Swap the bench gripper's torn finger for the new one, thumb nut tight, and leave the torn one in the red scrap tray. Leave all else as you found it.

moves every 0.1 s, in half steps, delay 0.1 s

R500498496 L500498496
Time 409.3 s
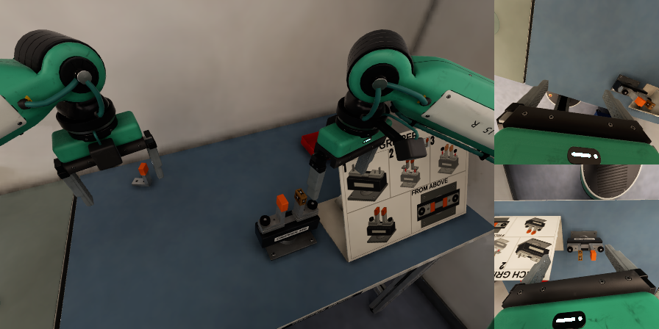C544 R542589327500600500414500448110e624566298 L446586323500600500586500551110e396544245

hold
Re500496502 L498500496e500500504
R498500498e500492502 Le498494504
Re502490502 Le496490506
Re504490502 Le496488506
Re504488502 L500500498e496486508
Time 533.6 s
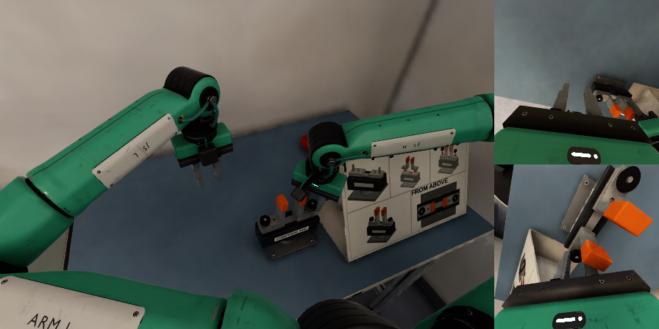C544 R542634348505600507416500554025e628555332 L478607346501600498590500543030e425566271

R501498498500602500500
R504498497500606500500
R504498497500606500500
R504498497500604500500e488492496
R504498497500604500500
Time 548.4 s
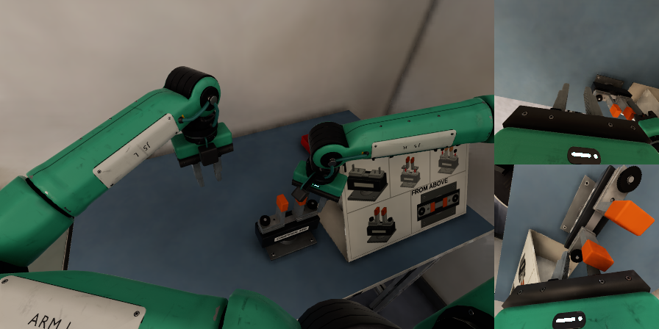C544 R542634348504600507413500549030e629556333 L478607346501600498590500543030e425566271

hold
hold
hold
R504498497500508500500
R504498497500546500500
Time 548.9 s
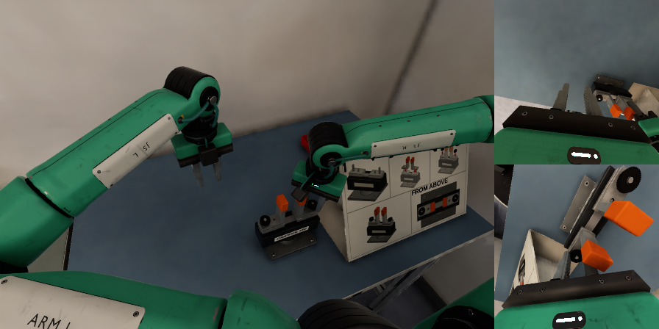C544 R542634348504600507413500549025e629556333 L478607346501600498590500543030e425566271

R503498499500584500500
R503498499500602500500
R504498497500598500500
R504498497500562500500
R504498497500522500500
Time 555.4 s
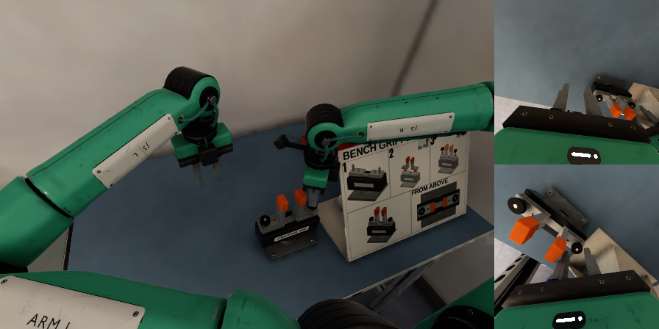C544 R542624348508600499523499597030e627549331 L478607346501600498590500543030e425566271

R511414474500470500530
R523432444500474500500e526452493
R530450421500476500500
R533462411500478500500
R531472415500482500500
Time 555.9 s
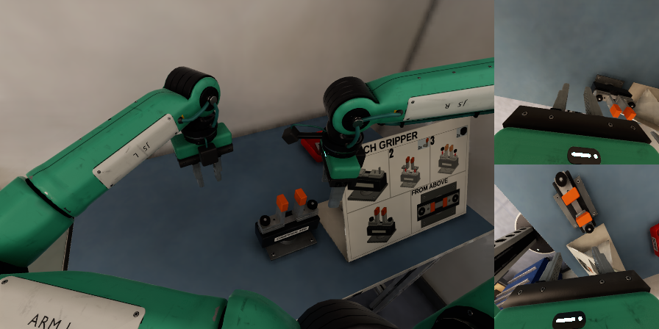C544 R547607333508600502497499600060e635537330 L478607346501600498590500543030e425566271

R527478426498484499500
R520486449498490499500
R509492475
hold
hold
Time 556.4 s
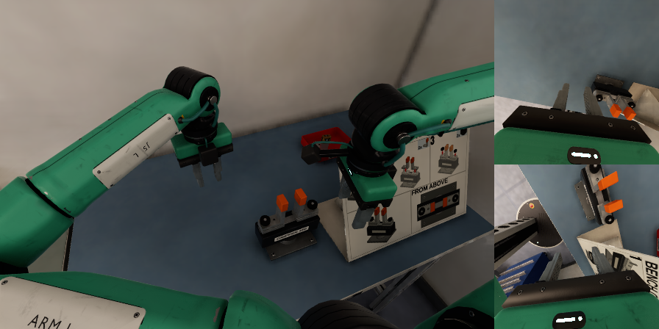C544 R551603322508600502489499599060e638533329 L478607346501600498590500543030e425566271

hold
hold
hold
hold
hold
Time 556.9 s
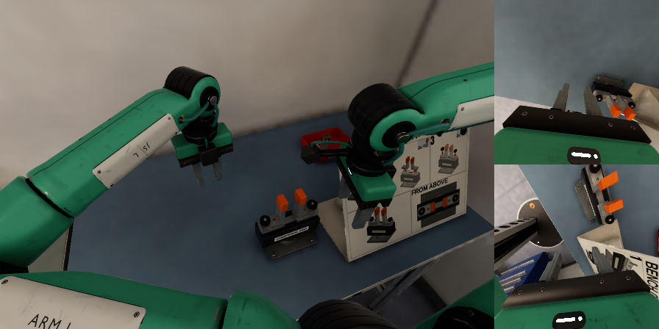C544 R551603322508600502489499599060e638534329 L478607346501600498590500543030e425566271

hold
hold
hold
hold
hold
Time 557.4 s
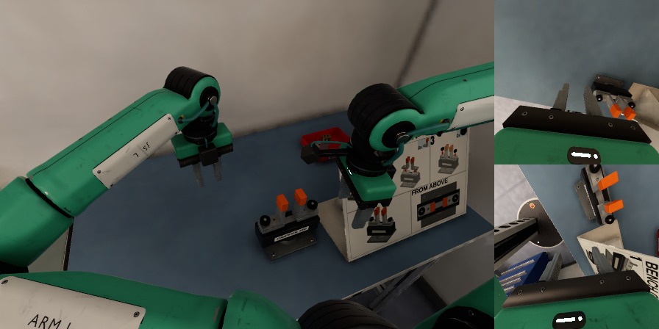C544 R551604322508600502489499599060e638534329 L478607346501600498590500543030e425566271

done
